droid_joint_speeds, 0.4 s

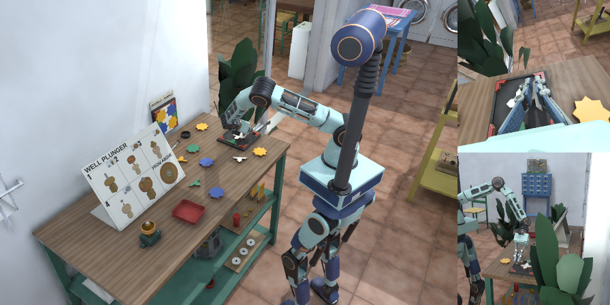R joints -45 63 -31 91 144 -43 126, 602 8 71, 29 -72 -63, -93 -37 0, 9. Torso joints 442. Base. Camera -627 1073 1153, 63 -48 -61, -60 -80 0

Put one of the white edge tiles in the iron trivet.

[-0.02, 0.01, 0.04, 0.09, -0.02, -0.02, 0.16, 1.00, -0.001, 0.000, 0.000, 0.000]
